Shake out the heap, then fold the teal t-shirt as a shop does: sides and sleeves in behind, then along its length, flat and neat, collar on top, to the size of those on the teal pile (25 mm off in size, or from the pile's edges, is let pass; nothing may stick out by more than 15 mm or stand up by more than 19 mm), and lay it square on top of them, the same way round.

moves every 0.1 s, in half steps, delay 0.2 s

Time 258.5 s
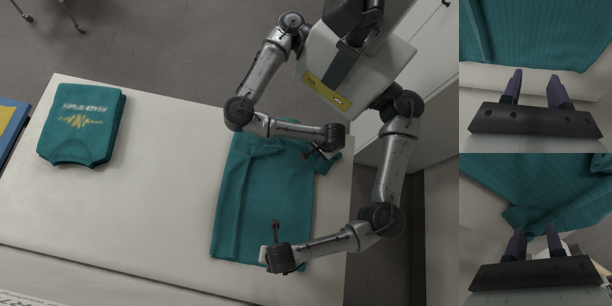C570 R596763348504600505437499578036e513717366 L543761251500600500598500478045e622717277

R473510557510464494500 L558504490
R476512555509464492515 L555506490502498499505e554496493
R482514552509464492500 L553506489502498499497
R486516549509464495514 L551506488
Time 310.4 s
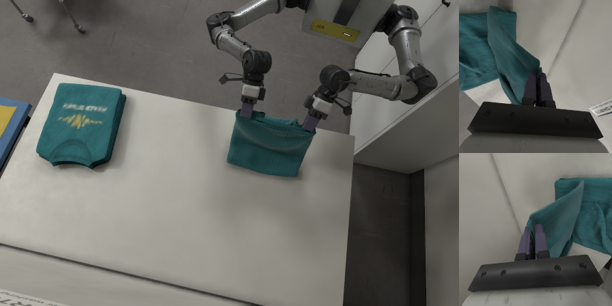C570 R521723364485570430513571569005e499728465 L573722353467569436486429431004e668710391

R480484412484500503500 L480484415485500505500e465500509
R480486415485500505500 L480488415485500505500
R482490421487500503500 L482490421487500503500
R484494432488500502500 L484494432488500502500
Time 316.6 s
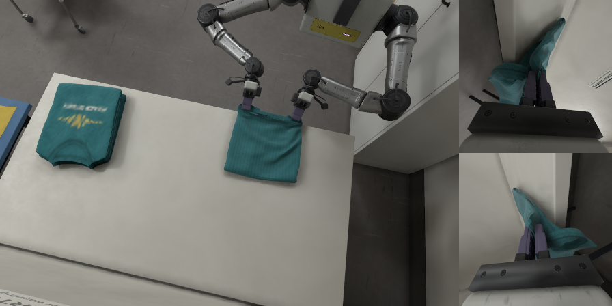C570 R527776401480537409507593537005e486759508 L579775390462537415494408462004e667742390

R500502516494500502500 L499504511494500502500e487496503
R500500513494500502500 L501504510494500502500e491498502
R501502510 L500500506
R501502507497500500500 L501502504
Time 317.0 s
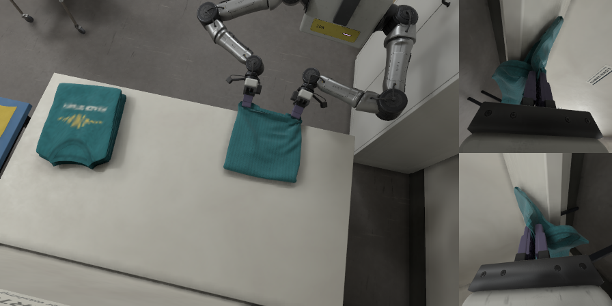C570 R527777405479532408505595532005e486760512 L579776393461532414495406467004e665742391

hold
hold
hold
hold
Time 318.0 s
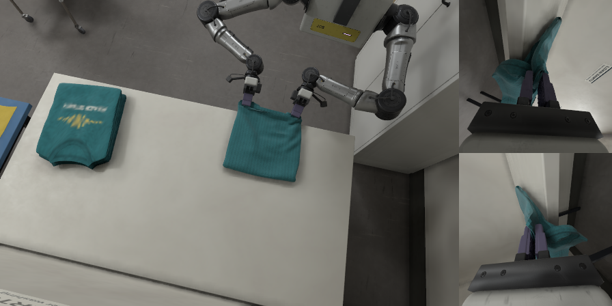C570 R527777407479531407505595530010e486760514 L579776394461531413494405469017e664742391

hold
L500500500501500502503
hold
R500500503 L500500503
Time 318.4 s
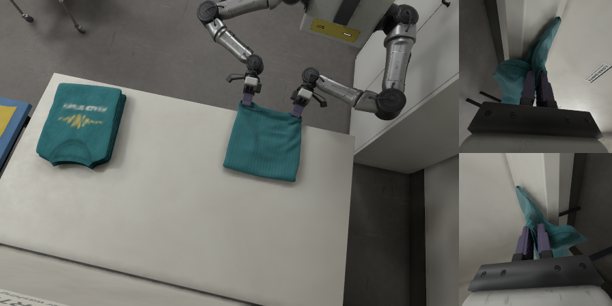C570 R527777407479530407505595530011e486760514 L579776394461530413495405470008e664742391

R501500504
R502500509 L502500509
R502500512 L503502513
R503500513 L503502516
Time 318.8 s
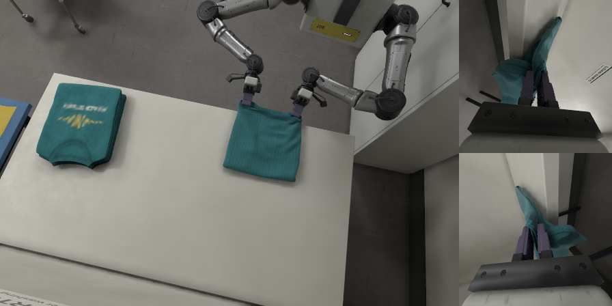C570 R527777407479530407505595530011e486759514 L579776394461530413495405469011e664743391

R502502514 L503502516
R502502514 L502502514
R502500514 L503502513
R503500513 L503502513
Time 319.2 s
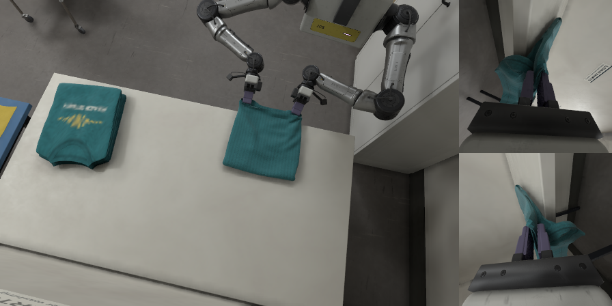C570 R528777410479530407505595530011e486759516 L580777397461530413495405469011e663744391

R503502513 L503502516
R505504515 L503504516
R503504516 L502504514
R502504514 L502504514
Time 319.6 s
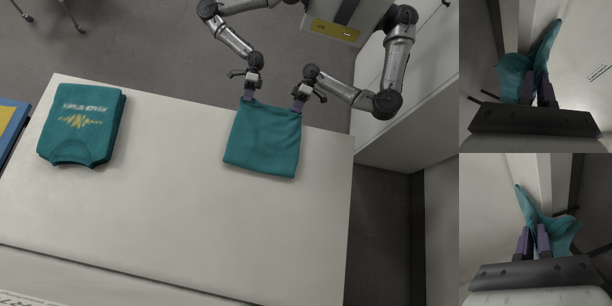C570 R529778412479530407505595530011e486758518 L581777400461530413495405469011e662745392

R502504512 L503504513
R503504513 L503506513
R503504513 L503506513
R503504513 L503504513
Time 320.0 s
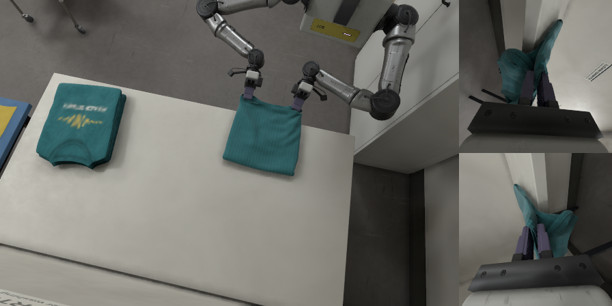C570 R529778415479530407505595530011e485758520 L581778403461530413495405469011e661746392

R502504512500500500504 L502504512499500498504e491498502
R501504507 L502504509e491498502
R501504504 L501502504e494500502
Le498502501
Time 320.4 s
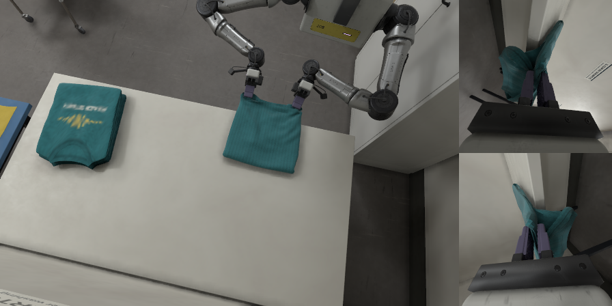C570 R530779418479530407505595530011e485757522 L582779406461530413495405469011e660747393

R501500502500500500497 L500500500501500502497
hold
hold
hold
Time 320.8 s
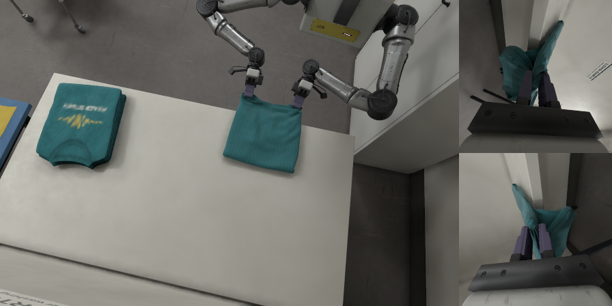C570 R530780419479530407505595530015e485758522 L582779406461530413495405469015e659747393

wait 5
R500500500500500500494 L500500500500500500530
R500500500500500500494
R500500500500500500494
hold
R500500500500500500494
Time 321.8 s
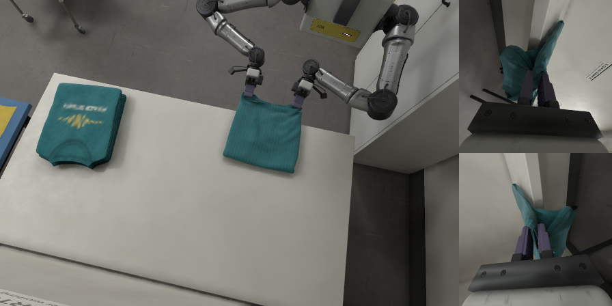C570 R530780419479530407505595530013e485758522 L582780406461530413495405469012e659747393

hold
hold
hold
R500500500500500500490
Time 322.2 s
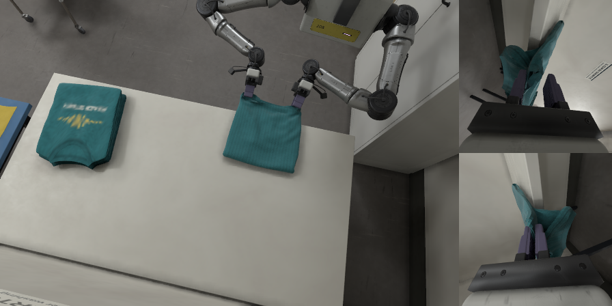C570 R530780419479530407505595530005e485758522 L582780406461530413495405469033e659747393

hold
L500500503
L502502509502502499500
L503502516506504498504
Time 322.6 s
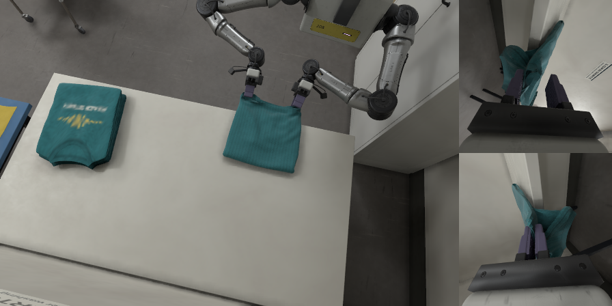C570 R530780419479530407505595530005e485758522 L582780406461530413495405469042e659747393

L504504523509508498500
L504504526509510498500
L504504523510510497500
L504502520510510497500
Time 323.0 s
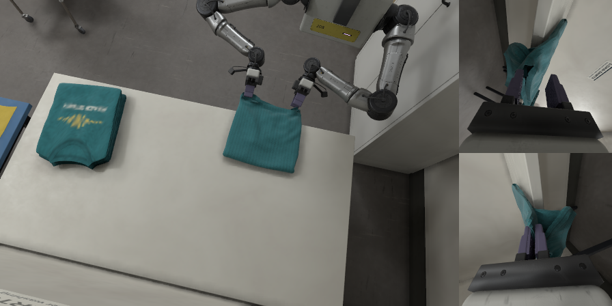C570 R530780419479530407505595530005e485758522 L583780409459534415493406466043e660748393

L505502515510512497500
L503500510510512497500e518490493
L502492506512510495500e516482491
L503478503512510495504
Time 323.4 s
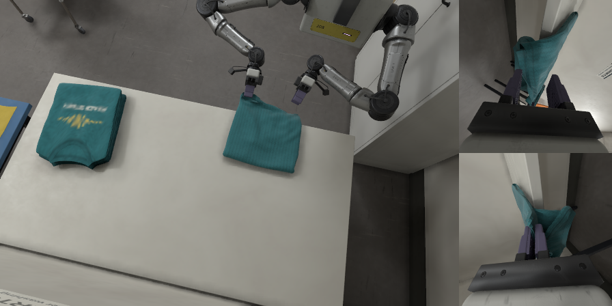C570 R530780419479530407505595530005e485758522 L583781414453541422488409460046e662748393

L504464502510510497500
L504458502510510497500
L505456503512510495500
L506456500509508495500
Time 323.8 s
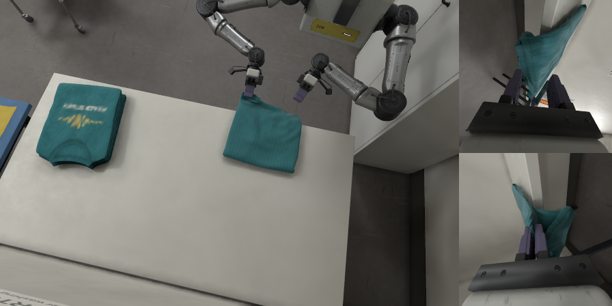C570 R530780419479530407505595530005e485758522 L584776415449548429482413454048e666744391

L503458497507508496500
L503462492507506496500
L502462487507506496500e522464495
Re499496498 L501460483507508496500
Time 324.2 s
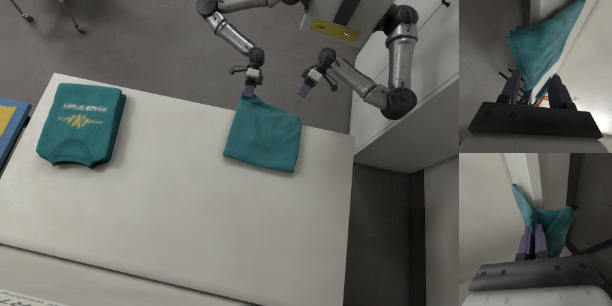C570 R530780419479530407505595530005e485758522 L585767415446555436476417449050e670737389

L502460480507508496500
L502462477507506496500
L500470479507506496500
L500474482
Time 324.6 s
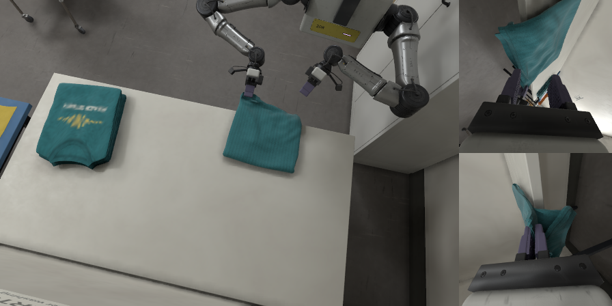C570 R530779419479530407505595530005e485757522 L586758411444560442471421446050e676729388

L500482487502502499500
L502490493502502499500
L500496497
hold
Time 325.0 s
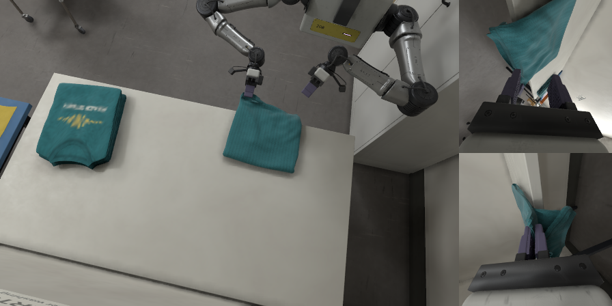C570 R530780419479531407505595530005e485757522 L586753408444563446468423444050e680726388

hold
hold
L497498500
L492494497498502504500
L484488493498504510500
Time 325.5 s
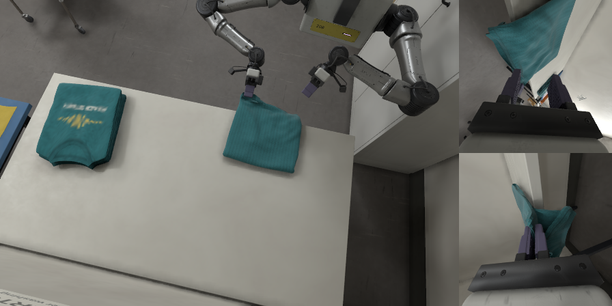C570 R530780419479530407505595530005e485757522 L586753407444563447467424444050e681726388

L477482488496506514500
L469474485494508518500e504502499
L462468483491512521500e503496500
L456460480488514526500e503498500
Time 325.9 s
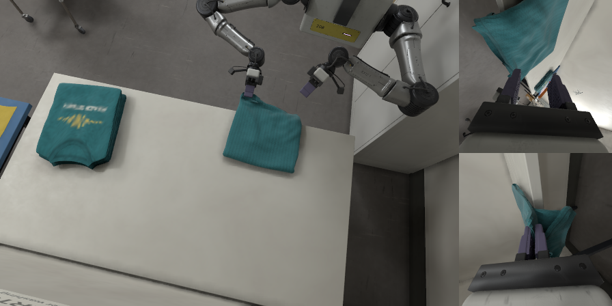C570 R530780419479530407505595530005e485757522 L582750405437558447471420447050e681726388

L454450476485518529500e507506499
L454442476482520531500e506504500
L455436475478522532500e510502499
L456430477473526533500e510504499
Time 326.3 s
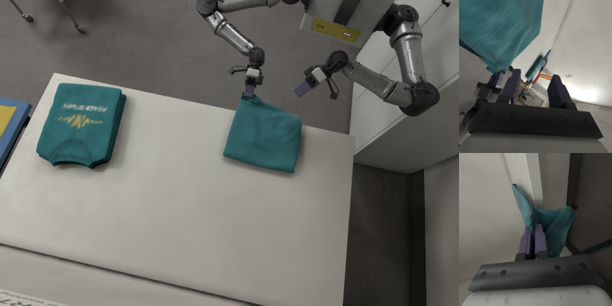C570 R530780419479531407505595530005e485757522 L572740401422539451482411458050e681726388

L461426478466528531500e510504499
L466428479462528530500e510504499
L473430484457530526500e510506499
L480436488453532522500e510506499
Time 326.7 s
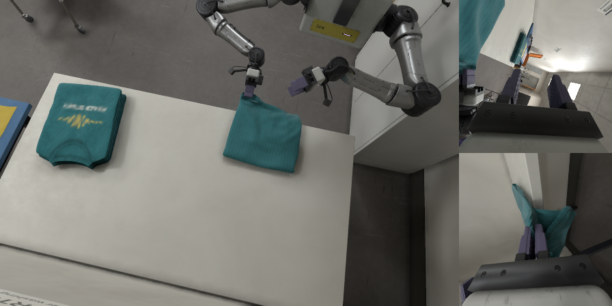C570 R530780419479531407505595530005e485757522 L563726396408510462497402480050e683726388

L488448492449532517500e510510499
L493462495447532511500e510510499
L498476494444530506500e510510499
L502494493442530500500e510510499
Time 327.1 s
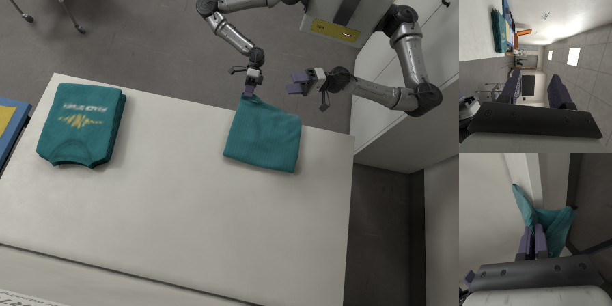C570 R530780419479530407505595530005e485757522 L559713394402487485511402514050e685727388

L508512491441528492500
L511528485441526487500e510504499
L516542479443524480500e507504499
L521554469445520473500e509506498
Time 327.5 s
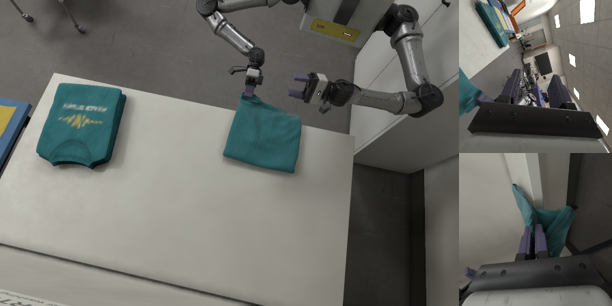C570 R530780419479531407505595530005e485757522 L560713392401489512516416551050e687728388

L527562461450518469500e507502499
L532570454455514465500e507502499
L538572449458512463500e507502499
L544570444462510462500e507502499
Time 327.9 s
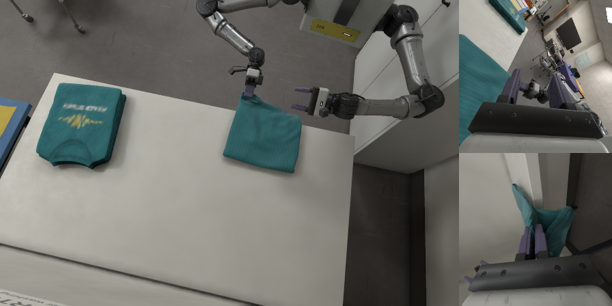C570 R530780419479530407505595530005e485757522 L565725385405516526511439578050e688730388

L547566441466508460500e507500499
Re501500502 L550562442470504462500e506500500
L550556444474502464500e504500502
L549550450480502467500e503502500
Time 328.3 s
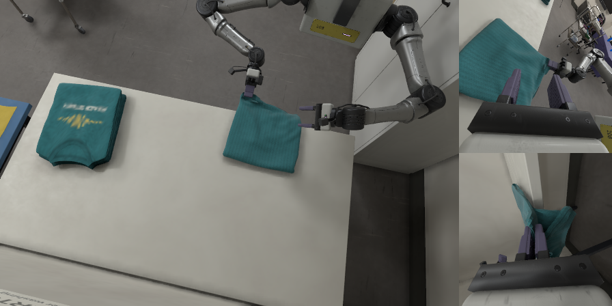C570 R530780419479530407505595530005e485758522 L575740373416549523502461592050e690730388

L546542455484502469500e504504502
L541532462488500474500e500502500
L532524470490498479500e503496500
L526518478493498485500e502494499
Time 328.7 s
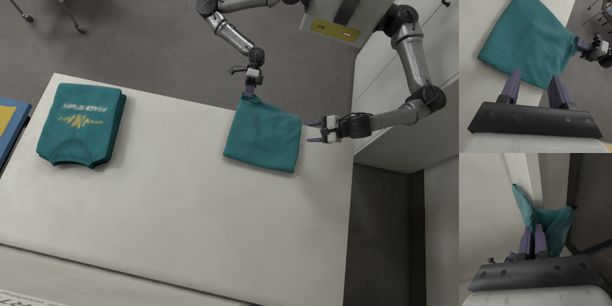C570 R530780419479530407505595530005e485757522 L585750362430570515496474597050e691731388

L517512486495500488500
L509506492
L502500499
hold
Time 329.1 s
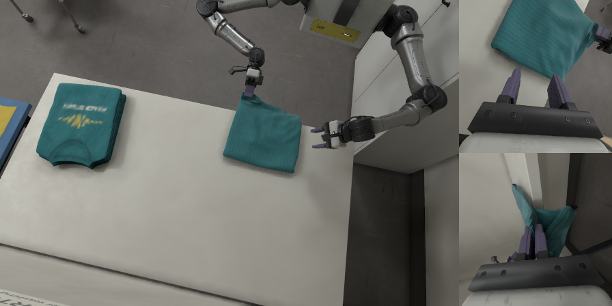C570 R530780419479531407505595530005e485758522 L590753358437577512493479598050e692730388

hold
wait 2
R502500499 B501501498
R507500496500498500500 B502501495
R512500492500496500500 B503500492
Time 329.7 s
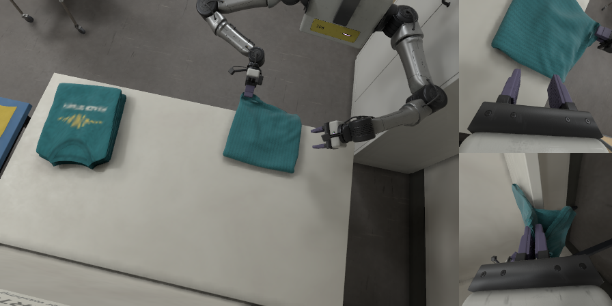C570 R530780419479530407505595530005e485758522 L590753358437577512493479598050e692730388

R513500491500496500500 B503500490
R515498490500494500500 B504501488
R521500490500494500500 B504501486
R525500486500494500500 B505500484
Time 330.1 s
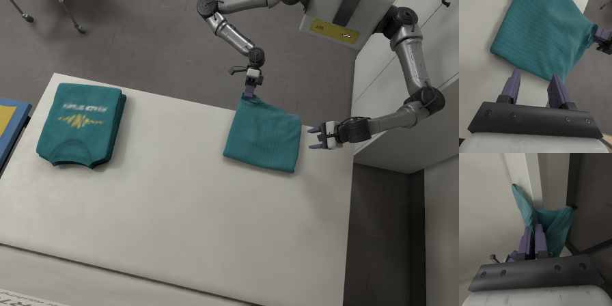C570 R530780419479531407505595530005e486759523 L586753358438577513495479598050e689730385

R525500484500492500500 B506501482
R524498485500492500500 B507502480
R528500484500492500500 B507501478
R533500483498492501500 B507501478
